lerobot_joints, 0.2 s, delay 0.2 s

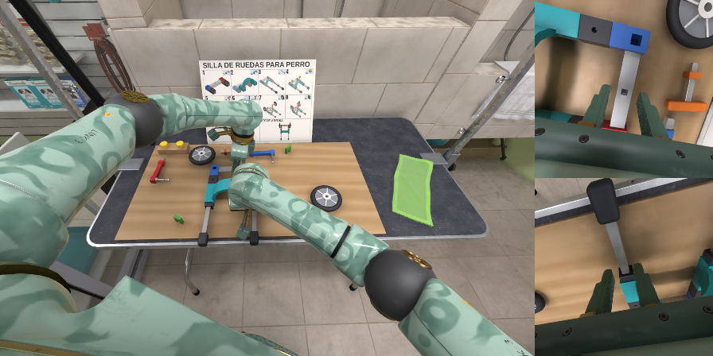R joints 56 -19 -79 62 57 -95 82, 434 193 55, 31 14 -94, -41 91 0, 28. L joints 83 27 -107 52 111 -90 -12, 572 325 49, -9 24 -97, 92 39 1, 38. Torso joints 348. Base. Head 22 50. Camera 134 29 599, 59 24 -77, 38 -93 0
{"right_j1.pos": 55.7, "right_j2.pos": -19.2, "right_j3.pos": -78.6, "right_j4.pos": 61.6, "right_j5.pos": 57.3, "right_j6.pos": -94.6, "right_j7.pos": 82.0, "right_grip.pos": 25, "left_j1.pos": 83.3, "left_j2.pos": 27.2, "left_j3.pos": -107.3, "left_j4.pos": 51.6, "left_j5.pos": 111.2, "left_j6.pos": -89.6, "left_j7.pos": -12.1, "left_grip.pos": 34, "t1.pos": 347.7, "forward.pos": 0.0, "left.pos": 0.0, "turn_left.pos": 0.0, "pan.pos": 22.1, "tilt.pos": 50.2}

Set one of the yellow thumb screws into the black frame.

{"right_j1.pos": 58.4, "right_j2.pos": -18.5, "right_j3.pos": -73.1, "right_j4.pos": 71.0, "right_j5.pos": 65.2, "right_j6.pos": -109.7, "right_j7.pos": 88.9, "right_grip.pos": 25, "left_j1.pos": 88.6, "left_j2.pos": 29.1, "left_j3.pos": -108.9, "left_j4.pos": 56.7, "left_j5.pos": 115.1, "left_j6.pos": -93.8, "left_j7.pos": -8.7, "left_grip.pos": 34, "t1.pos": 347.6, "forward.pos": 0.0, "left.pos": 0.0, "turn_left.pos": 0.0, "pan.pos": 21.9, "tilt.pos": 50.2}
